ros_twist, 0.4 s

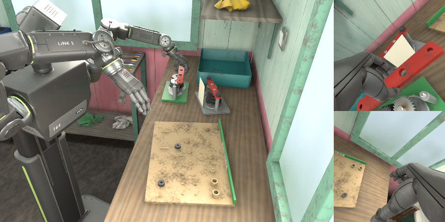R 424 8 416, 0 0 -100, 100 0 0, 81, tips 13 -10 103, 18 89 104, 3 90 105, -11 90 102, -24 88 86. L 270 700 177, 0 0 -100, -94 -35 0, 26, tips 12 -20 104, 20 -59 105, 4 -59 105, -8 -36 47, -18 -35 43. Base. Camera 836 -567 883, -38 73 -57, 89 46 0

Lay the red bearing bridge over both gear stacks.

right_twist: {linear: {x: 0.000, y: 0.000, z: 0.000}, angular: {x: 0.00, y: 0.00, z: 0.00}}
right_gripper: {position: 0.081}
right_thumb: {thumb_x: 0.000, thumb_y: 0.000, thumb_z: 0.000}
right_index: {index_x: 0.000, index_y: 0.000, index_z: 0.000}
right_middle: {middle_x: 0.000, middle_y: 0.000, middle_z: 0.000}
right_ring: {ring_x: 0.000, ring_y: 0.000, ring_z: 0.000}
right_little: {little_x: 0.000, little_y: 0.000, little_z: 0.000}
left_twist: {linear: {x: -0.085, y: 0.089, z: -0.064}, angular: {x: 0.00, y: 0.00, z: -0.03}}
left_gripper: {position: 0.011}
left_thumb: {thumb_x: 0.000, thumb_y: 0.000, thumb_z: 0.000}
left_index: {index_x: 0.000, index_y: 0.000, index_z: 0.000}
left_middle: {middle_x: 0.000, middle_y: 0.000, middle_z: 0.000}
left_ring: {ring_x: 0.000, ring_y: 0.000, ring_z: 0.000}
left_little: {little_x: 0.000, little_y: 0.000, little_z: 0.000}
cmd_vel: {linear: {x: 0.000, y: 0.000}, angular: {z: 0.000}}
